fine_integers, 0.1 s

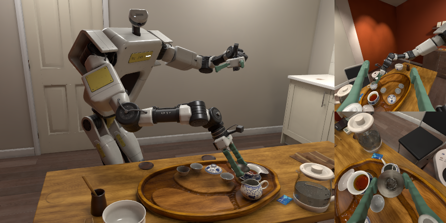R 802 -222 150, 58 6 -81, 11 -99 0, 74. L 602 158 516, 4 -100 -7, -97 -2 -25, 124. Camera 1025 -1272 711, -46 84 -30, 87 49 2
80176,-22163,15018,-29541,-1565,-9562,7425,60241,15765,51647,11611,-14327,13822,12400

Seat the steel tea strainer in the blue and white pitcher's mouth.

83746,-21807,14515,-29543,-1513,-9647,6232,60267,15819,51629,11606,-14321,13824,12400
